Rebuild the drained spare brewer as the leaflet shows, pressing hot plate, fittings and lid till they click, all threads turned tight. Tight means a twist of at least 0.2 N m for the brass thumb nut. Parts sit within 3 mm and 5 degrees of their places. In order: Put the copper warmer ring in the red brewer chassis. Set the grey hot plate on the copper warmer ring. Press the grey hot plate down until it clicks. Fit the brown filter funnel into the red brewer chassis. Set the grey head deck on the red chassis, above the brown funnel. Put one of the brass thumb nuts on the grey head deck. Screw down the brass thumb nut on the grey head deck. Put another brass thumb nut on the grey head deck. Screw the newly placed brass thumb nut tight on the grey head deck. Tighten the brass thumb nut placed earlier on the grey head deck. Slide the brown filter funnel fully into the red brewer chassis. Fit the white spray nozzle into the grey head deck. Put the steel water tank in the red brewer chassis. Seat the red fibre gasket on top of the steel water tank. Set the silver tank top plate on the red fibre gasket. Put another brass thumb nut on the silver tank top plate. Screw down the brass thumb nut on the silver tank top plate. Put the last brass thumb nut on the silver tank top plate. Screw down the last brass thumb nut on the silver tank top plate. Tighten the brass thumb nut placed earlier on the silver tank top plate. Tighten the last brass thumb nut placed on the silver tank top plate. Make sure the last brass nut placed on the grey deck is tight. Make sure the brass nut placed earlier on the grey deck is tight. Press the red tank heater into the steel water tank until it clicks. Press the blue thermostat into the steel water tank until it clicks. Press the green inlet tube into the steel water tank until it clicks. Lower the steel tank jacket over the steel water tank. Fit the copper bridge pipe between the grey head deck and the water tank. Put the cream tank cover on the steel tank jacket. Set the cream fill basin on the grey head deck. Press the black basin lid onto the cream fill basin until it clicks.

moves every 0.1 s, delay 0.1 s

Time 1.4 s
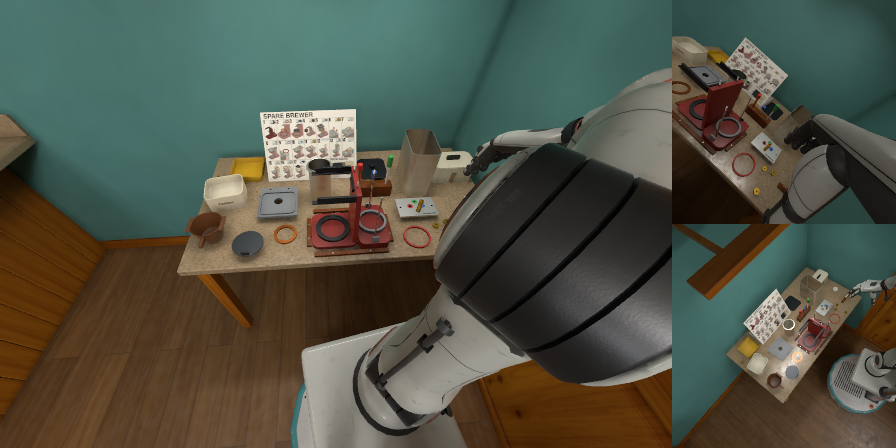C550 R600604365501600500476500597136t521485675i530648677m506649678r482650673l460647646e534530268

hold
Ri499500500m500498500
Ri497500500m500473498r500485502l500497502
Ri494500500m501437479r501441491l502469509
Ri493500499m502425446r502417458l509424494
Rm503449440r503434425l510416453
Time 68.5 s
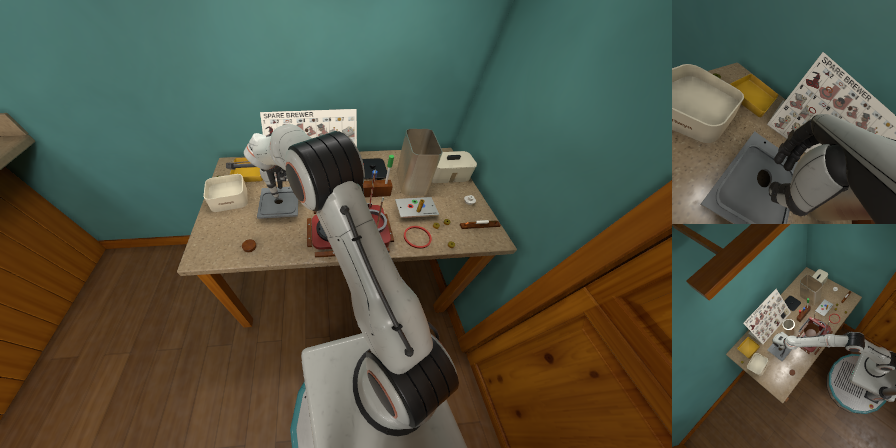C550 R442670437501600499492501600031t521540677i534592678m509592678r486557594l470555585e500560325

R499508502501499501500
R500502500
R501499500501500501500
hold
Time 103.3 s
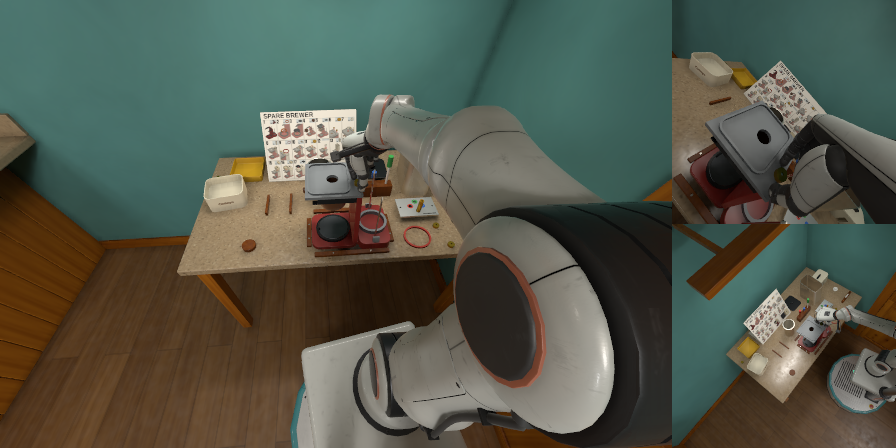C550 R519621394507600505467498594017t521539677i521595678m509560603r486556592l469557583e535530261

R502498501498500504500m500501502r500501501
Rm499501502
Rm499501502
Rm500501501
R504499501
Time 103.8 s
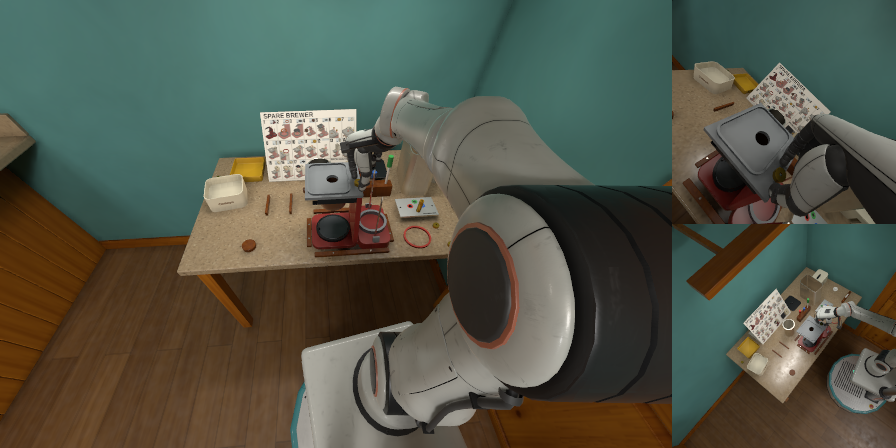C550 R520620394501600501467499594018t521539677i522595678m509561605r486557594l470556584e534530264

R511499503500499501500
R512499508
R507500514
R496501511
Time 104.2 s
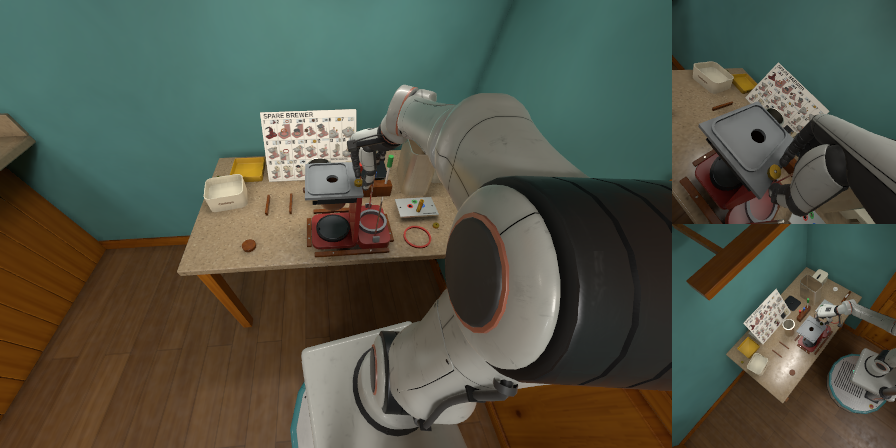C550 R523620396500600501466499594018t521539677i522594678m509561605r486557594l470556584e534530266

R486500501
R480499493500501500500
R477499491t504503499
R485500485500500500500t506506499
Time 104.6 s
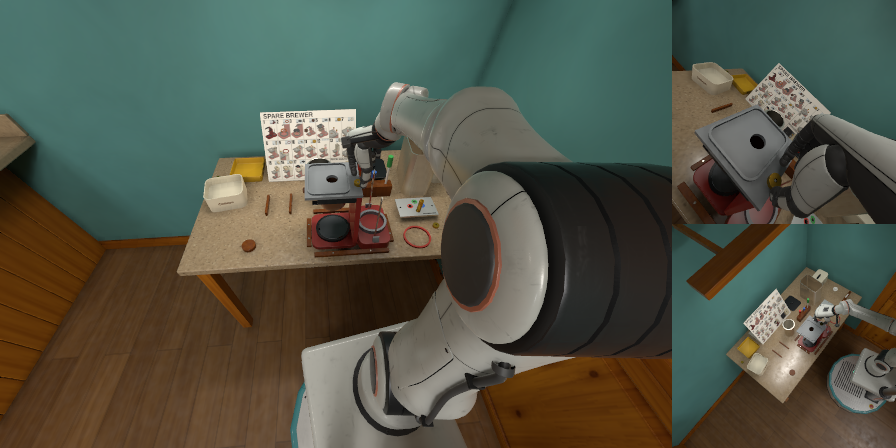C550 R519620397500600501466500594022t517534677i522594678m509561605r486557594l470556584e534530268

R499500476
R512500479t501501500
R519500493t499500500
R522500505t499499500
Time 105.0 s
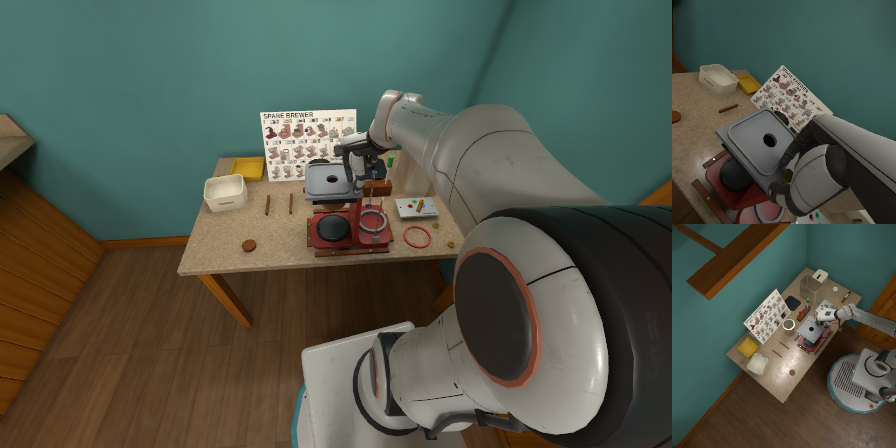C550 R517620390501600501466499594017t523540677i521594678m509561605r486557594l470556584e535530260

R526501508
R518502514i499495499
R502501523i500493499
R488500520i500498500
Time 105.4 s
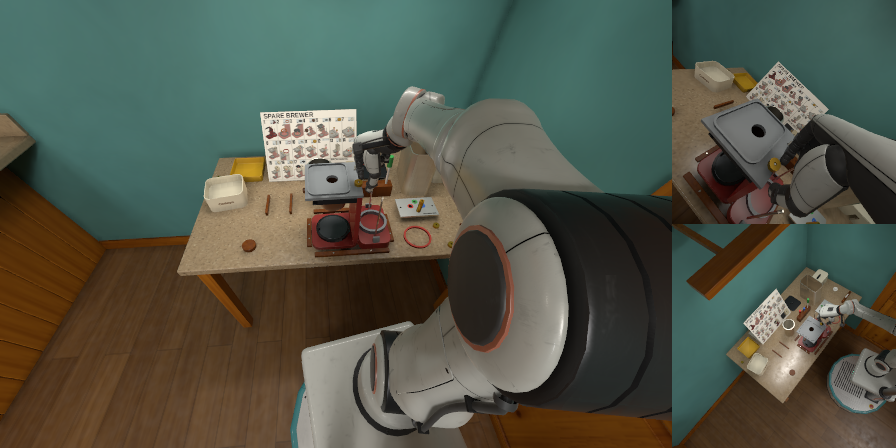C550 R525620393500600501466499594019t522539677i521595678m509561605r486557594l470556584e534530264

R481500505
R478499494i500501500
R477499491t503503500
R485500486
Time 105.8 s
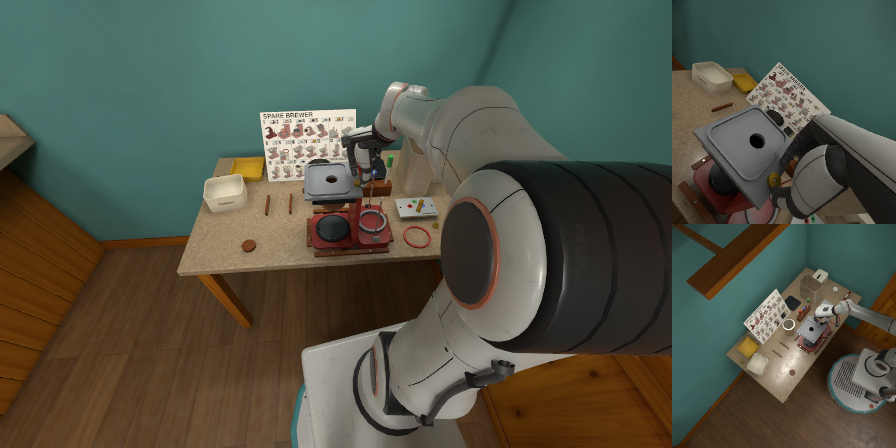C550 R519620397501600500466500594022t518534677i522594678m509561605r486557594l470556584e534530268

R499500476t503506499
R509500477t501502500
R518500492i500499500
R522500505t499499500
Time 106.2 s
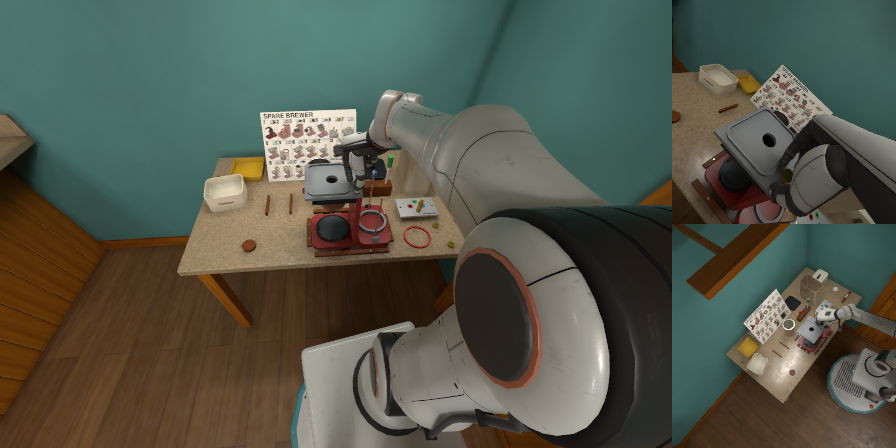C550 R517620390501600501467499594017t522540676i522594678m509562606r486557594l470556584e535530260

R526501509
R519502514i499494499
R502501522
R488500520i500498500
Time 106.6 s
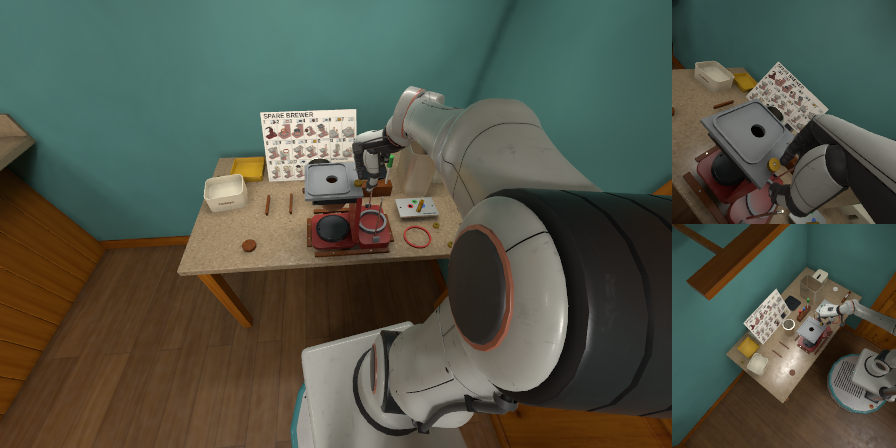C550 R525620393500600501466499594018t521539677i521595678m509561605r486557594l470556584e534530264

R481500506i500501500
R479499494i500501500
R477499491
R484500485t506505500
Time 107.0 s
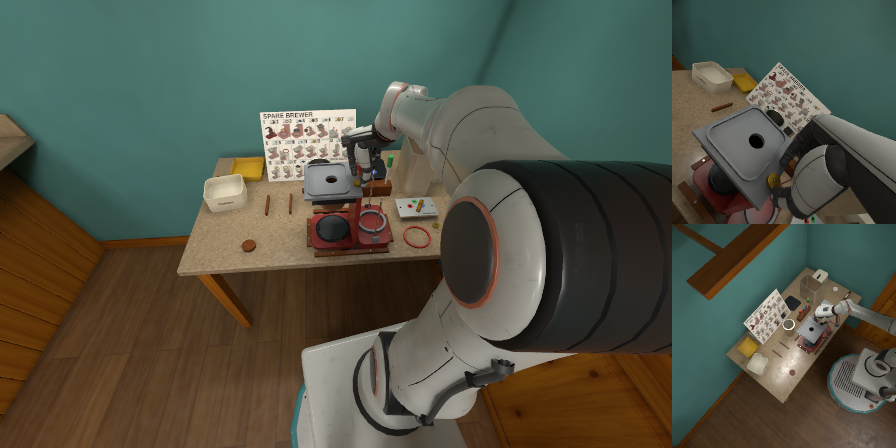C550 R519620397501600500466500594022t517535677i522594678m509562605r486557594l470556584e534530268

R499500476t505506500
R512500479t502502500
R519500493t499500500
R522500505t499499500
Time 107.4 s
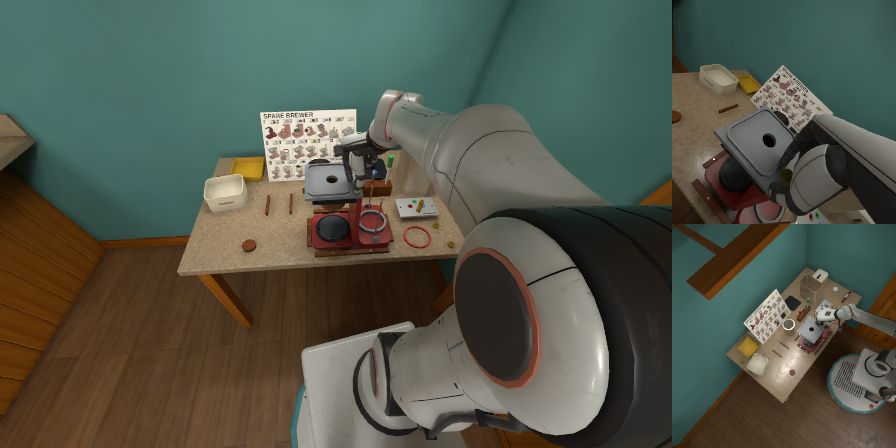C550 R517620390501600501467499594017t523540677i522594678m509562605r486557594l470556584e535530260

R526501509i499497500
R518502514i499494499
R501501522i500494499
R487500520i500498500
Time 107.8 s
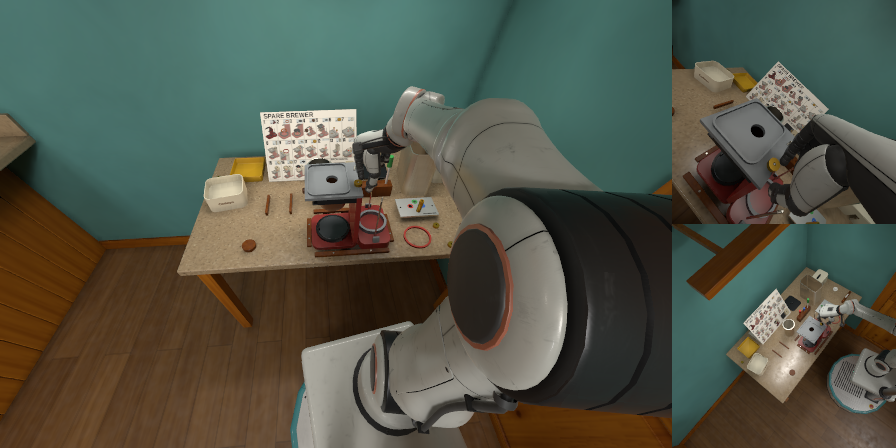C550 R525620393500600501466499594018t522539677i521595678m509561605r486557594l470556584e534530264

R481500506i500501500
R479499494i500501500
R477499490
R485500485t506505499
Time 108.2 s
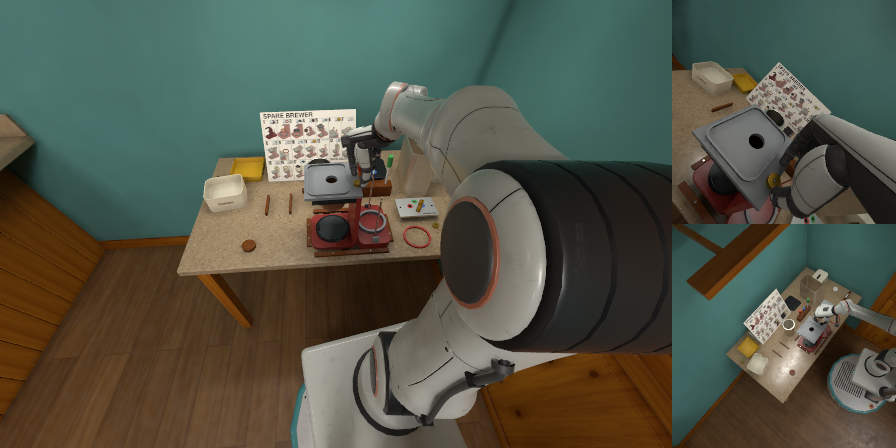C550 R520620398501600500466500594021t517535677i521594678m509561605r486557594l470556584e534530268

R499500476t504506499
R509500478
R518500492t499500500i500499500
R523500505
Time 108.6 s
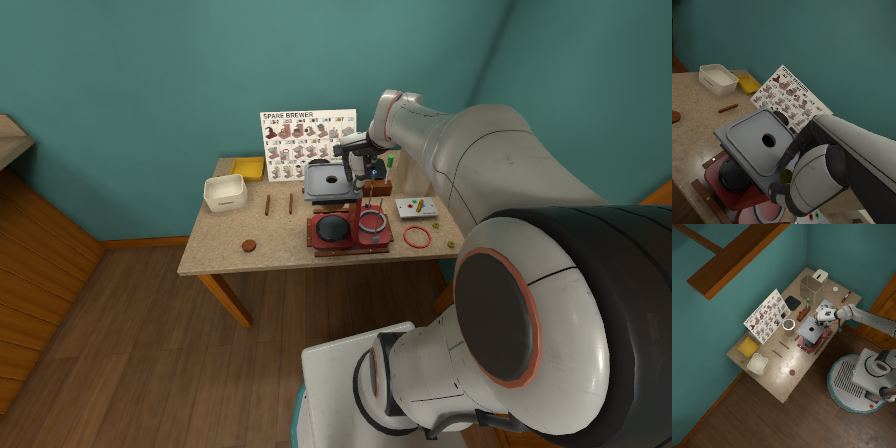C550 R517620390501600501467499594017t523540676i522594678m509562606r486557594l470556584e535530260

R526501508
R519502508i499495499
R505501509i500495499
R492500507i500498499
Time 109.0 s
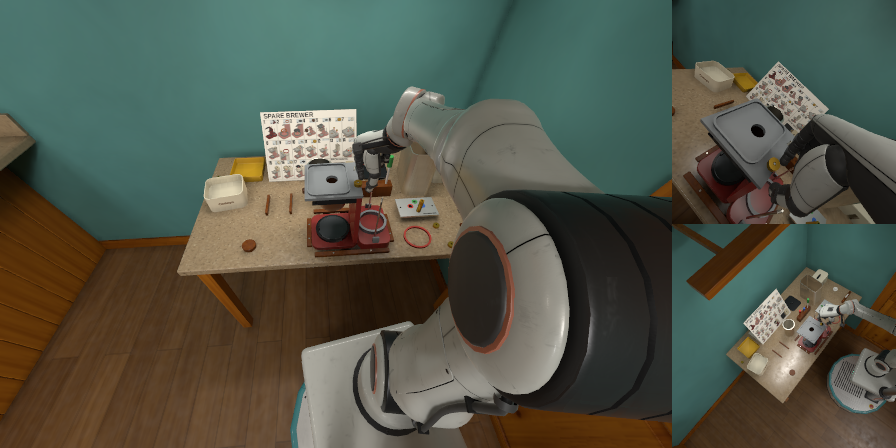C550 R525620392500600501466499594018t522539676i521595678m509561605r486557594l470556584e534530263

R486499502i500500499
R489499498i500501500
R495499498
hold
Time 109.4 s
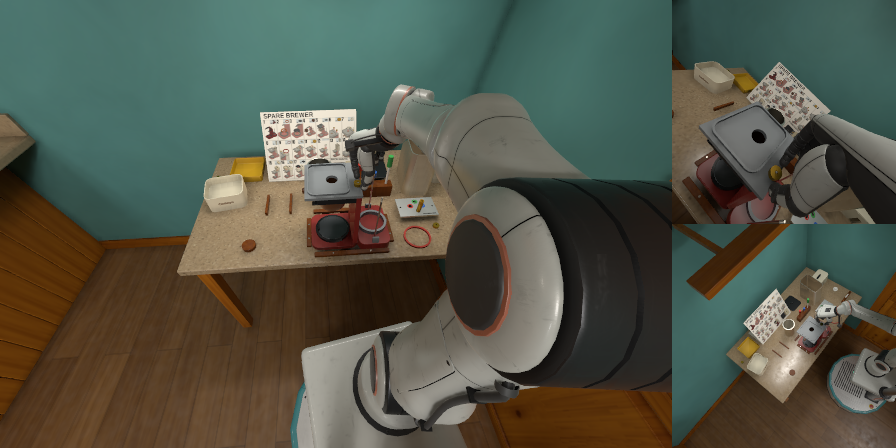C550 R521620394501600500466500594017t522539676i522593677m509562605r486557594l470556584e534530265

hold
R502500500
R505500501
R508500504501500501500
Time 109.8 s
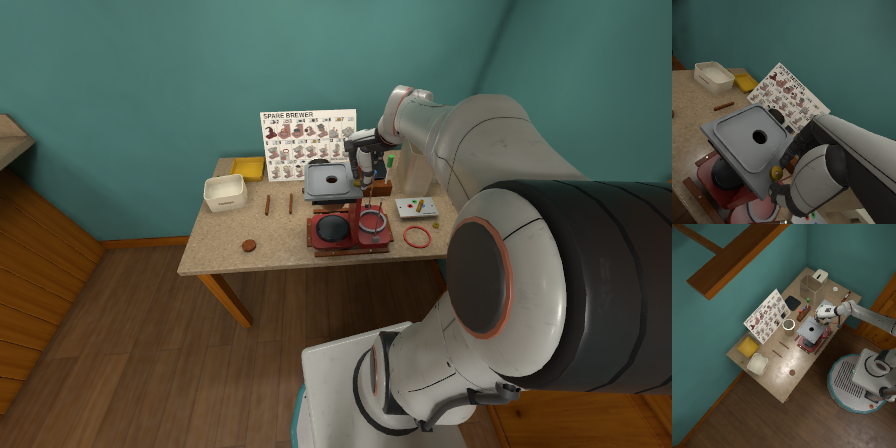C550 R521620394500600501466500594017t522539676i522594678m509562605r486557594l470556584e534530265

R507500510
R503500514
R493500508
R483499497
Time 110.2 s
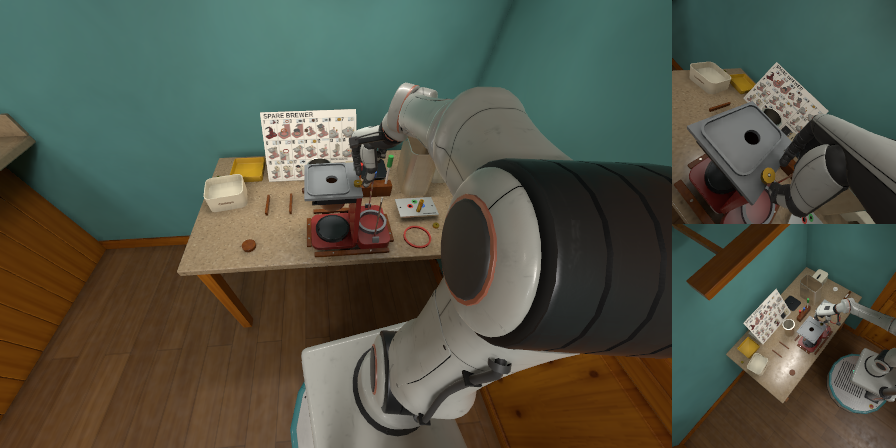C550 R523620399500600501466499594017t521539676i522594678m509562605r486557594l470556584e534530269

R478499491
R478500489t505503500
R489501481t507506500
R503500475
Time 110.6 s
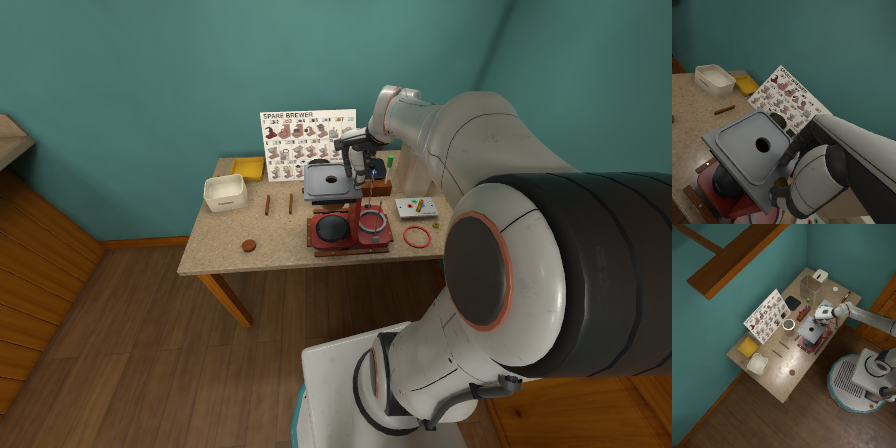C550 R516620395500600502466499594020t521537677i521595678m509562606r486557594l470556584e534530266

R513500483t501502500
R520500498499500500500t499500500
R524501507t499499500
R524502510t499499500i499496500
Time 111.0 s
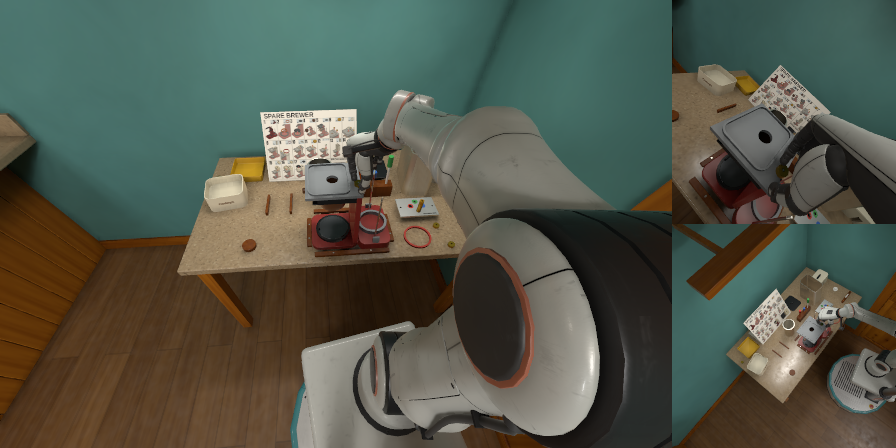C550 R521620391500600502466498594019t522540677i522598678m509562606r486557594l470556584e535530260

R511502517
R495500524
R484499515
R479499500i500500499
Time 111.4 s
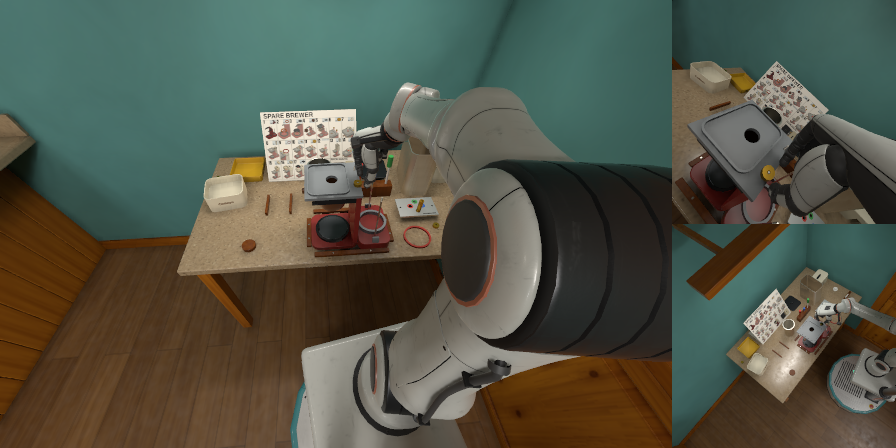C550 R523621398500600500466500594017t522539677i521594678m509561605r486557594l470556584e534530268

R478498492
R478500489t506503500i500501500
R489500481t507506499
R504500475t505506499
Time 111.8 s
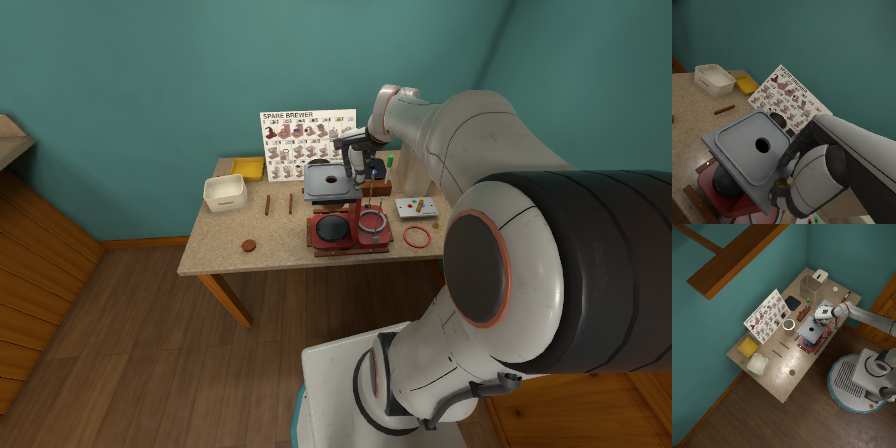C550 R516620395501600501467499594021t521536677i521595678m509562606r486557594l470556584e534530267

R513501482t500502500
R520500498t499500500i500499500
R524501507t498499500
R525502510
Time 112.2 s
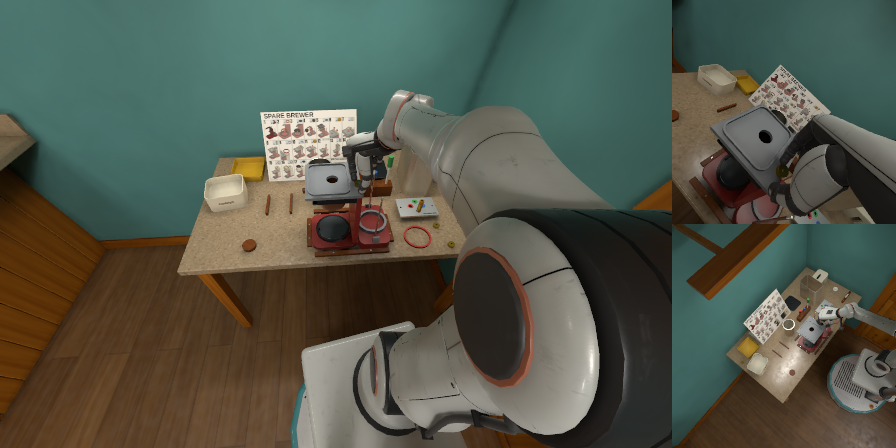C550 R521620391500600502466498594019t522540677i522598679m509562606r486557594l470556584e535530260

R511502517i499495499
R495500524
R484499515i500499500
R479499500
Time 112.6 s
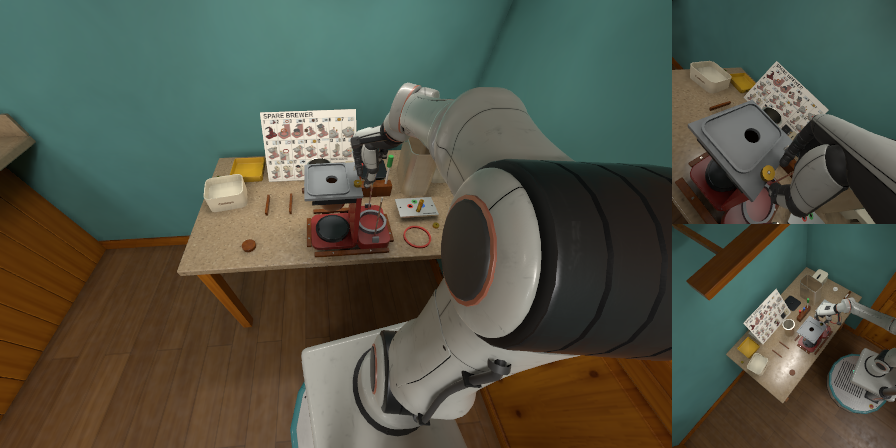C550 R523621398500600500466500594017t521539677i521594678m509561605r486557594l470556584e534530268

R478498491
R478499489t506503500
R490500482t507506500
R504500475t505506500
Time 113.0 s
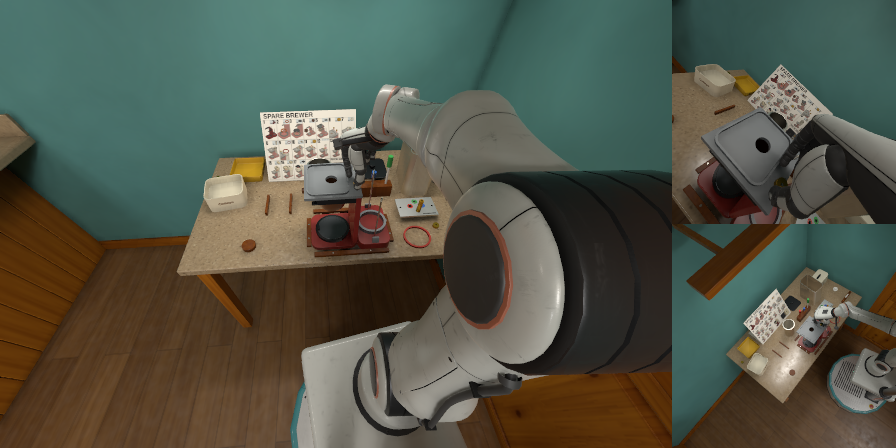C550 R516620395501600501467499594020t521537677i521595678m509561605r486557594l470556584e534530267

R513501482t501502500
R519500498t499499500
R524500507
R524501509
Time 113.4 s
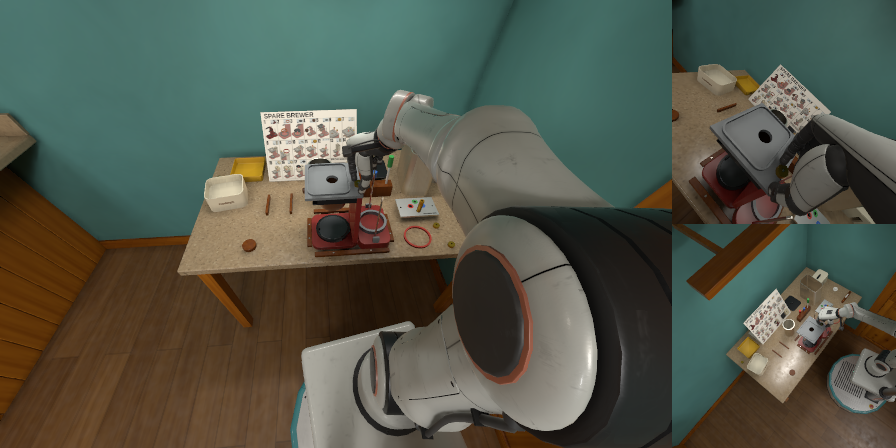C550 R521620391500600502466498594019t522539677i522598679m509562605r486557594l470556584e535530260

R512501517t499500500
R495500523
R484500514
R479499500
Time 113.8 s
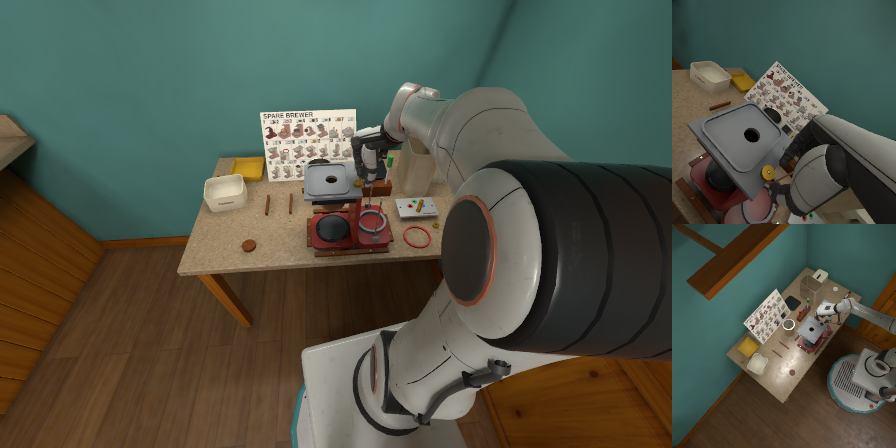C550 R523621398500600500466500594018t521539677i522594678m509561605r486557594l470556584e534530268

R478498492
R479499489t505503500
R490501481t507505499
R504501475t505505499
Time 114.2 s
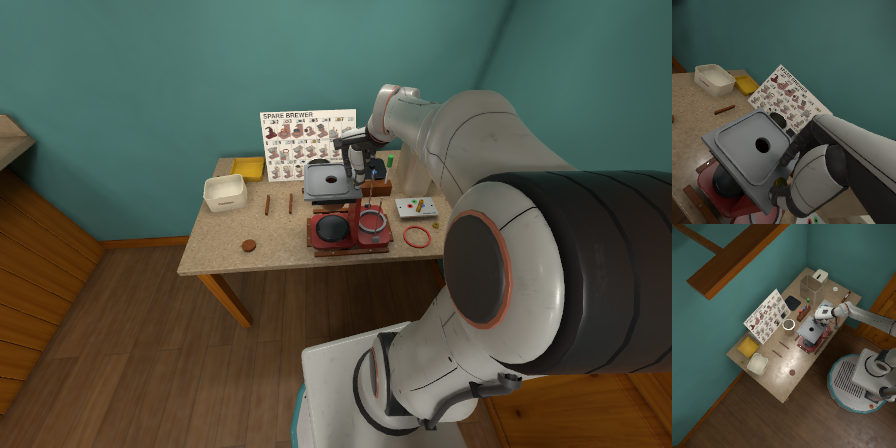C550 R516620395501600501467499594020t521537677i521595678m509561605r486557594l470556584e534530267

R513501482t501501500
R519499498t499499500
R524500507t498499500
R525501508
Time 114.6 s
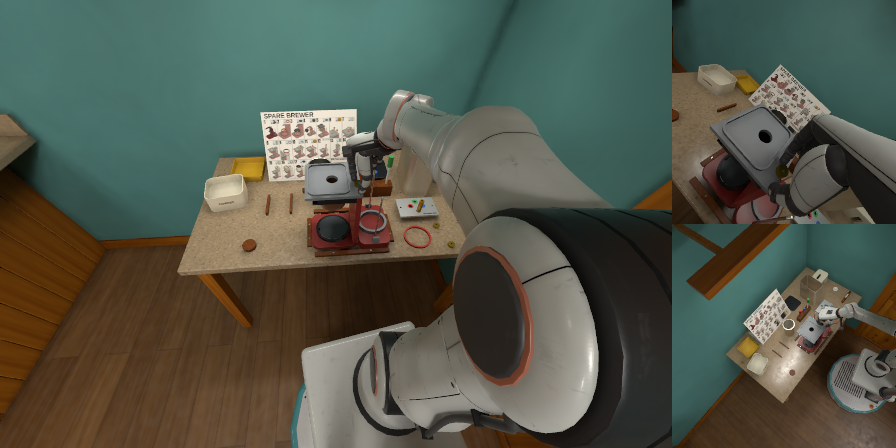C550 R521620391500600502466498594019t523539677i522597679m509562605r486557594l470556584e535530260

R514502508
R499500509i500497499
R489499505i500499500
R486499500
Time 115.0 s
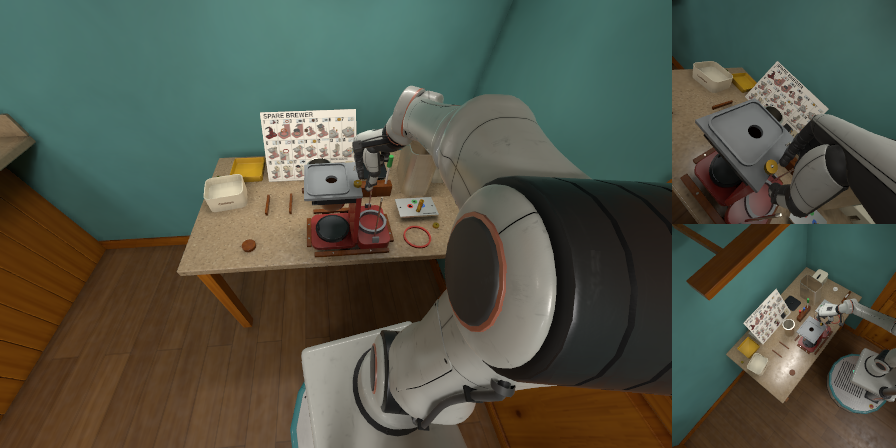C550 R524620395500600501467499594017t521539677i522593678m509561605r486557594l470556584e534530265

R491500498i500501500
hold
R500499500
hold
R501499500
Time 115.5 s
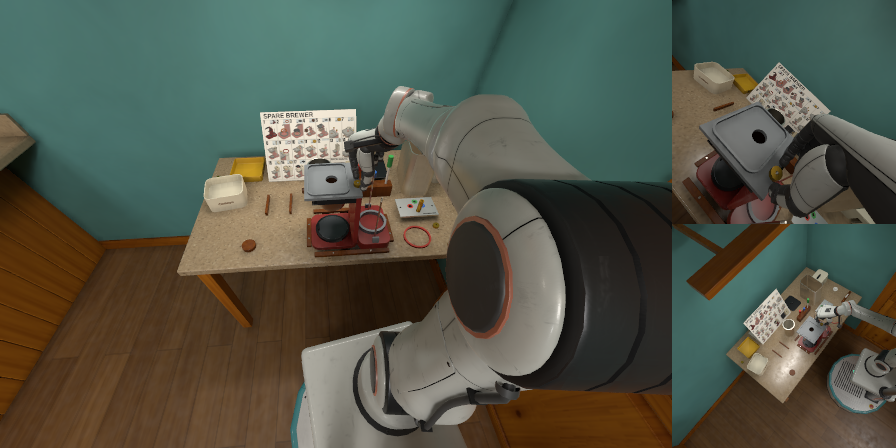C550 R521620394500600501467499594018t521539677i522594678m509562605r486557594l470556584e534530265

R504499500
R507499503
R506499509
R502500514
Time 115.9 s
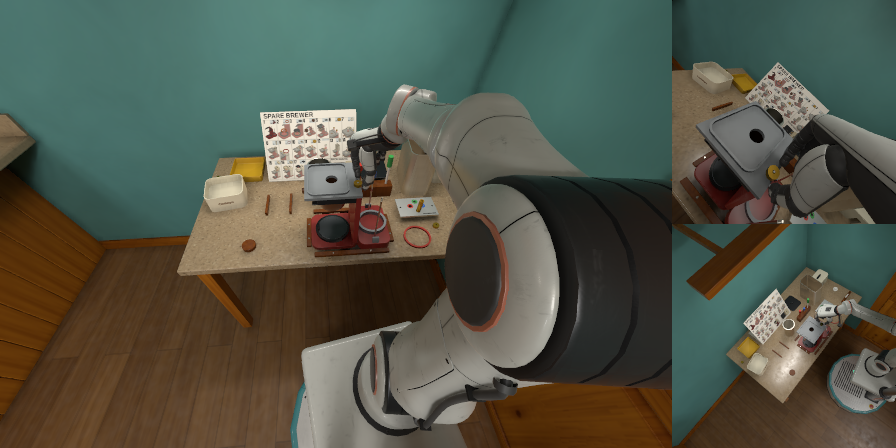C550 R523620396500600501467499594018t521539677i522594678m509562605r486557594l470556584e534530266

R492500508
R483500497
R478499491
R479500489t505503500
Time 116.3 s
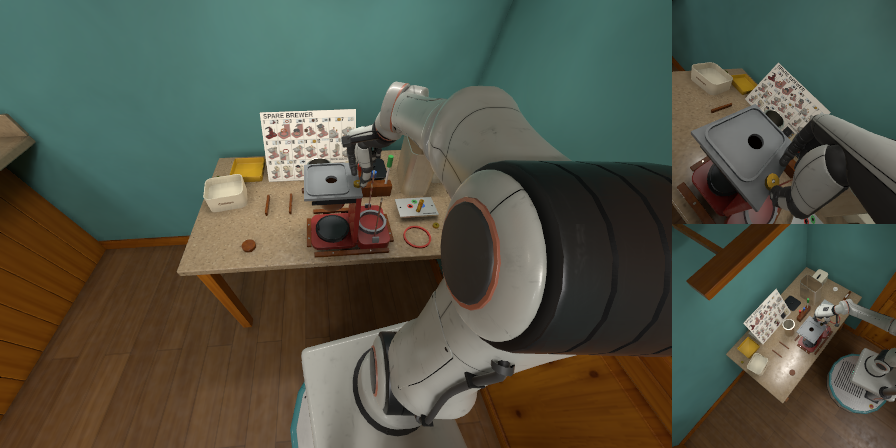C550 R519620397500600501466500594021t517536677i522594678m509562605r486557594l470556584e534530269

R490501482t506504500
R504500476t503504500
R515499484t500501500i499500500
R521500498t499499500
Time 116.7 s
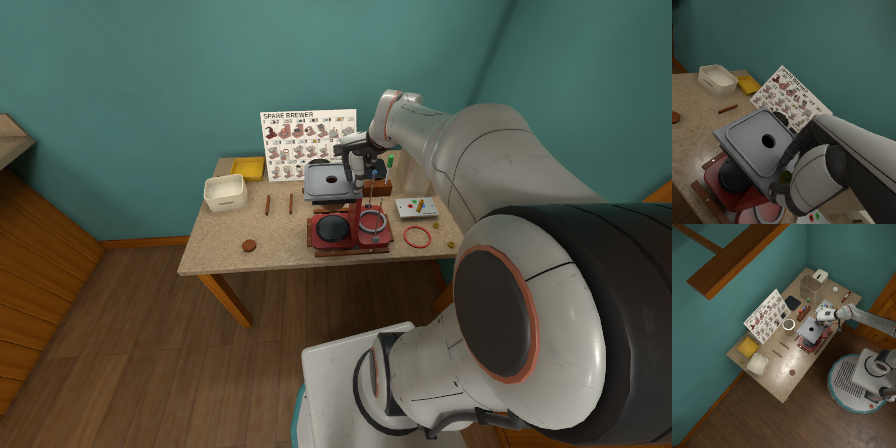C550 R517620390500600501467499594017t523540677i522594678m509562606r486557594l470556584e535530261

R523500507t499499500
R523502510
R511502518i500498500
R495501524i500499500
